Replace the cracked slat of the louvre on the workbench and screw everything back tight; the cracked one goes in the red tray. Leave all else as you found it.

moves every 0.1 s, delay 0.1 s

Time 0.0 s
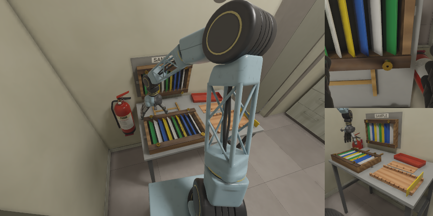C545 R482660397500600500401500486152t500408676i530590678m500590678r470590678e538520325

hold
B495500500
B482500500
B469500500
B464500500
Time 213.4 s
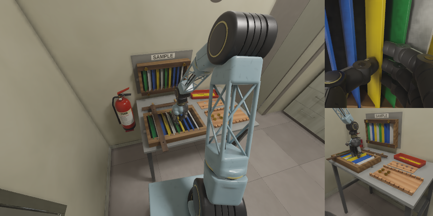C545 R529684402502600502403502478000t500488675i530511679m500511679r470513679e543524331

R501503500499500502500t500504498i500496498m500495498r500497498
Rt500499500i500501500m500501500r500501500
R501502500
Rt500499500r500500499
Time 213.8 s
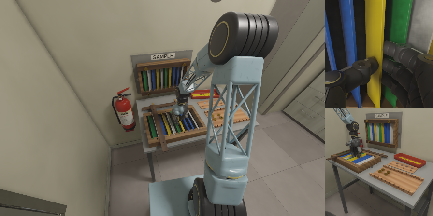C545 R530685402501600501403501478003t500487675i530513679m500513680r470514679e544524332

Rt500499500i500500499m500500499r500501499
Rt500497500i500502499m500502499r500503499
Rt500494501i500506499m500506499r500504500
R500497499t500492501i500506499m500505499r500502500
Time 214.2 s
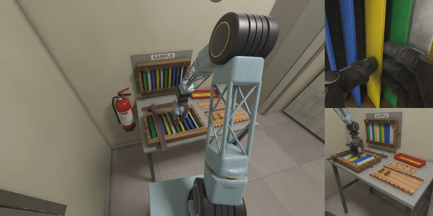C545 R530685402500600501403500478007t500485675i530514679m500515679r470516679e544524332

R500493499t500495500i500503499m500502499
R500488500t500498501
R500486500t500501500i500499500r500499499
R500487500m500499500
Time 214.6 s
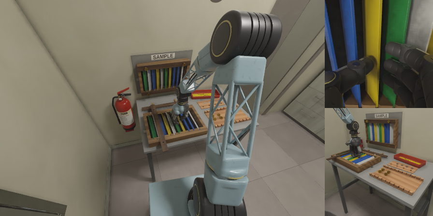C545 R530682402500600501403500478015t500480676i530518678m500518678r470518679e544522329

R501491500
R501495500
hold
hold
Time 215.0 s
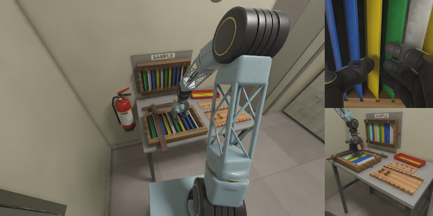C545 R530678402500600501403500478014t500481676i530518678m500517678r470517678e545521327

hold
R500497501t500498500i500502500m500502500r500502500
R500494500t500495500i500505500m500505500r500506500
R499488500500501500500t500491500i500509500m500509500r500509500
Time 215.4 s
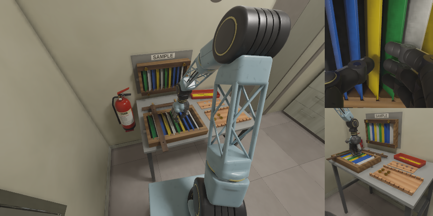C545 R530677402500600501403500478016t500479676i530519678m500519678r470519678e545521326

R498485499500505500500t500489500i500511500m500511500r500511500
R494483498500513500500t500488500i500512500m500512500r500512500
R490485497500522500500t500489500i500511500m500511500r500511500
R485489496500532500500t500492500i500507500
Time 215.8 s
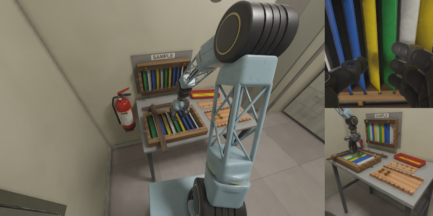C545 R528671401500600501400500494041t500467676i530532678m500532678r470532678e542518322

R481494494499540501500
R479498493499544501500
R479499493500545500500
R479500493500545500500
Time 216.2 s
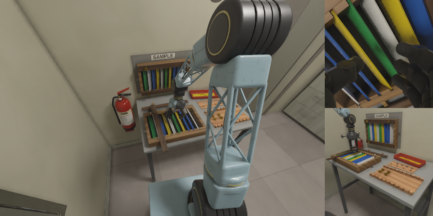C545 R520670399500600501413500550050t500463676i530535678m500536678r470535678e534517319

R480500493500545500500
R480500493499545501500
R480500493499545501500
R479500493500545500500
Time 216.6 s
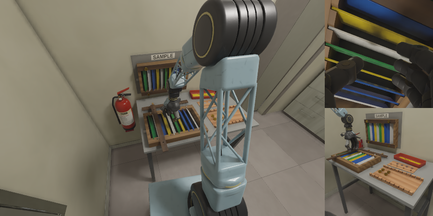C545 R512670396500600500459500591050t500463676i530535678m500536678r470535678e527517317

R479500493500545500500
R479500493500545500500
R480500493500545500500
R480500493500545500500
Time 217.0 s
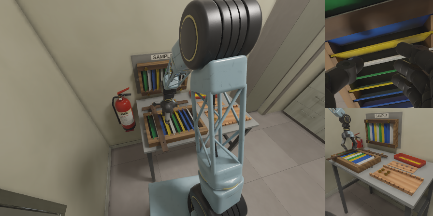C545 R503670393501600500521500598050t500463676i530535678m500536678r470535678e519517314

R479500493500545501500
R479502493500545501500
R480505493500546500500
R480508493500545500500
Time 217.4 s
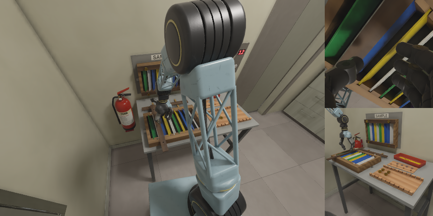C545 R495671391500600500574500567050t500462676i530535678m500536678r470535678e511518312

R482510494500539500500
R487512495500530500500
R491511497500519500500
R495508498500511500500
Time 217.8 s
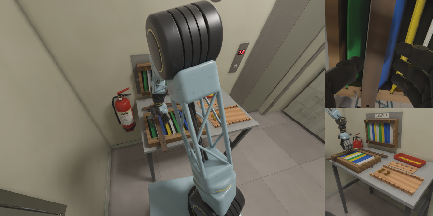C545 R489675389500600500596500528050t500462676i530535678m500536678r470535678e503520312

R498504499500505500500
R500501500
hold
hold
R500504500
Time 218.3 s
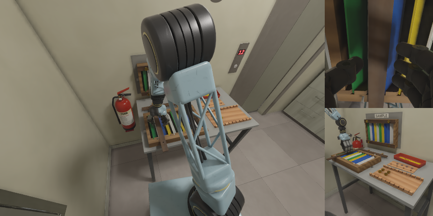C545 R489676389500600500597500524050t500462676i530535678m500536678r470535678e502521312

R500509500
R501514500
R501515500
R500512499
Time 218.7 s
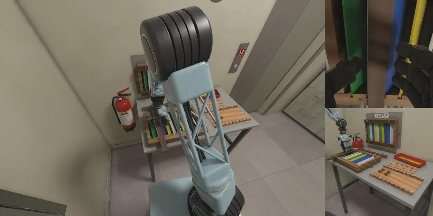C545 R489680389500600500597500524050t500462676i530535678m500536678r470535678e501523315

R499507500
R500503500
hold
hold
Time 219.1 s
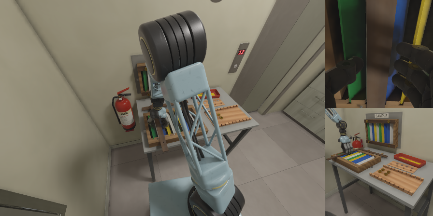C545 R489683389500600500597500524050t500462676i530535678m500536678r470535678e500524317

hold
R500500500t500502500i500498500m500498500r500499500
Rt500505500i500495500m500495500r500495500
hold
Rt500505500i500495500m500495500
Rt500505500i500495500m500495500r500496500
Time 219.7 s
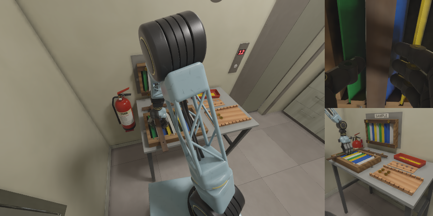C545 R489683389500600500597500524041t500467676i530531678m500531678r470531678e500524317

Rt500505500i500495500m500495500r500496500
Rt500505500i500495500m500495500r500496500
Rt500500499i500499500m500500499r500496500
Rt500504499i500498500m500498500r500499500
Rt500511497i500495499m500495499r500496499
Rt500518494i500492497m500492498r500494498
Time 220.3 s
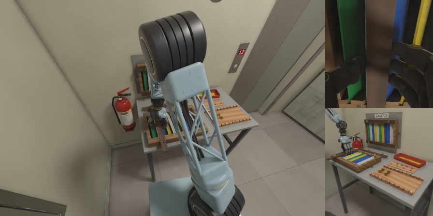C545 R489683389500600500597500524036t500469676i530527679m500528678r470528678e500524317

Rt500519494i500491497m500491498r500492498
Ri500490497m500490497r500491497
R500500500
hold
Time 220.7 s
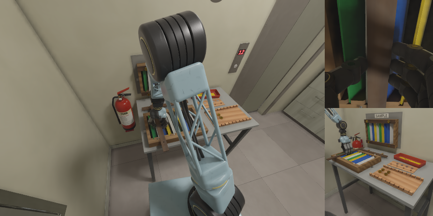C545 R489683389500600500597500524033t500471675i530527678m500527678r470528678e500524317

hold
R500498500
R500495500
R500490500
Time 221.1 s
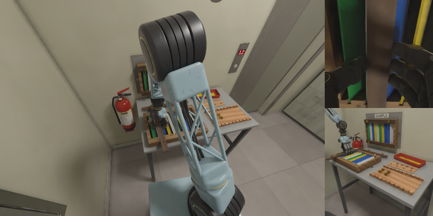C545 R489682388500600500597500524033t500471676i530527678m500527678r470528678e500523316

R502486499501502501500
R504484499501505501500
R508485497500510500500
R512489496499516500500
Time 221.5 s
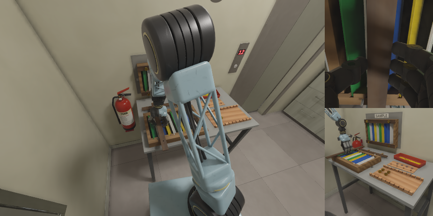C545 R491676388500600500599500515033t500471676i530527678m500527678r470528678e502520312

R517493493499523500500e499496489
R522497491500528500500
R523499490500531499500
R524500491500533499500
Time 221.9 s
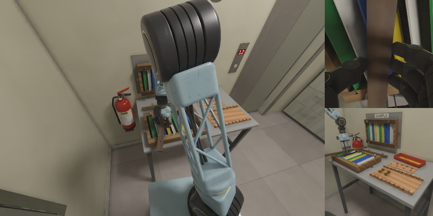C545 R498675385500600500598500481033t500471676i530527678m500527678r470528678e502519308

R524501491500533500500
R524501490500533500500
R525500490500533500500
R525500491500533499500
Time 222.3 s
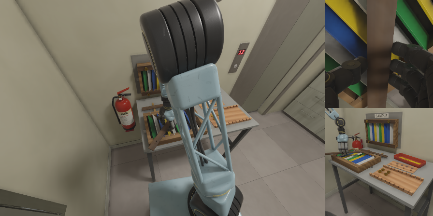C545 R508675381500600500579500439033t500471676i530527678m500527678r470528678e502518305

R524501491500532499500
R524501490499532499500
R522501491500530500500
R520500493500527500500
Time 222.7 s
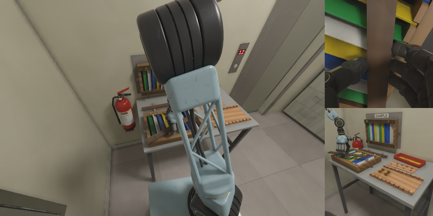C545 R517675377500600500545500411033t500471676i530527678m500527678r470528678e502518304

R515500494500521500500
R511500496500514499500
R506500497500508499500
hold
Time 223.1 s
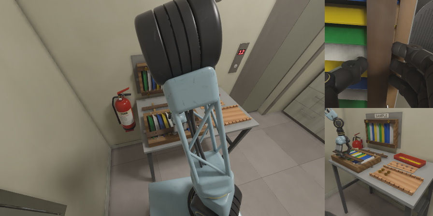C545 R522676375500600500524500403033t500471676i530527678m500527678r470528678e501517303

hold
hold
R501500497
R502500494
R504501489
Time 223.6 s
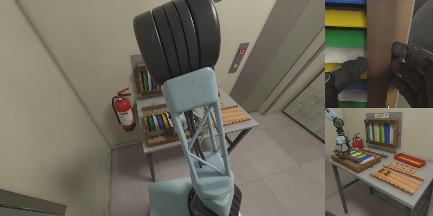C545 R522676374501600500523500403033t500471676i530527678m500527678r470528678e501517303

R504501486
R504503485
R504503487
R503503492
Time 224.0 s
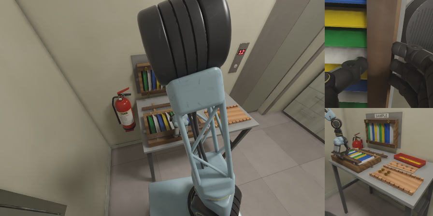C545 R523677369501600500524500403033t500471676i530527678m500527678r470528678e503516301

R501503496499500501500
R500502499
hold
hold
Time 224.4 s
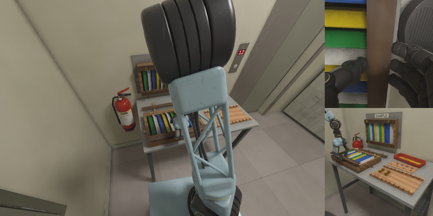C545 R524678367500600500524500403033t500471676i530527678m500527678r470528678e504516301

hold
R500501500
R500502500
R500504500
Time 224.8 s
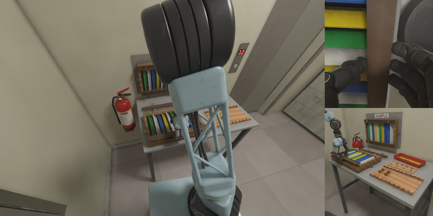C545 R524678368500600500524500403033t500471676i530527678m500527678r470528678e504516302

R500504500
R500504500
R500503500
hold
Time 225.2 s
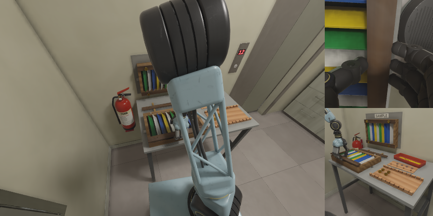C545 R524680368500600499524500403033t500471676i530527678m500527678r470528678e503517303

hold
hold
R500502500
R500504500
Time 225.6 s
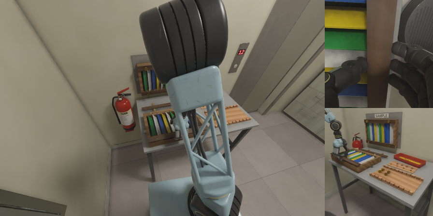C545 R524680368500600500524500403033t500471676i530527678m500527678r470528678e503517304

R501506500
R501505500
hold
R500501500
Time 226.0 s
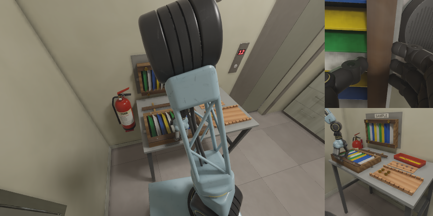C545 R524682368500600499524500403033t500471676i530527678m500527678r470528678e502518305

hold
hold
hold
R500500500t500509498i500495499m500495499r500495499
Rt500501500i500499500m500499500r500499500
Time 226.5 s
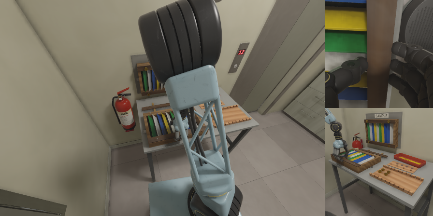C545 R524682368500600500524500403033t500471676i530527678m500527678r470528678e502518306

Rt500499500i500501500m500501500r500501500
R500500500
Rt500500499i500501500m500501500r500501500
Rt500499500i500501500m500501500r500501500
R500498500t500496500i500506500m500506500r500505500
R500496500t500493500i500507500m500507500r500507500
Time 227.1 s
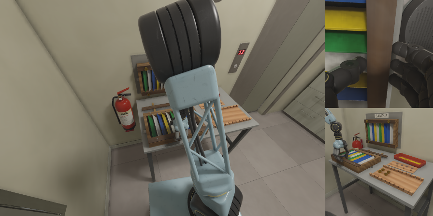C545 R524682368500600500524500403039t500468676i530530678m500530678r470530678e502518306

R500492500
R500488500t500496500r500503500
R500483501500499500500t500499500m500501500
R499479503500497500500
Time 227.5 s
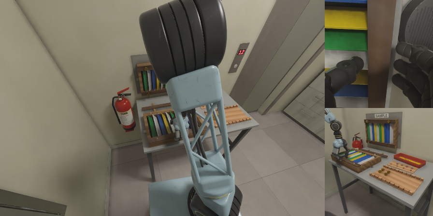C545 R524679368500600500524500403050t500462676i530535678m500536678r470536678e504516302

R497479509500490500500
R495482518500482500500
R493487530500470500500
R491492539500461500500
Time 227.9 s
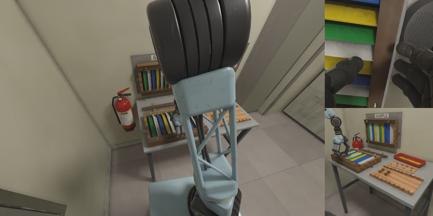C545 R522671373500600500540500409050t500462676i530536678m500536678r470536678e507514300

R489496545500454500500
R487499548500452500500
R487500550501450500500
R487500549501450500500
